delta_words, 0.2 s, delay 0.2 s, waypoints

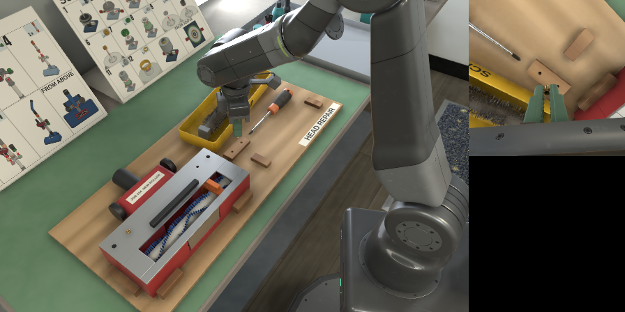R -15 658 689, 0 100 0, 12 0 -99, 8. Base. Camera 1600, -3 74 67, 100 3 0

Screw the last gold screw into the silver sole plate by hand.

R left 21 up 40 near 27 ccw 48 close 8 B500500500
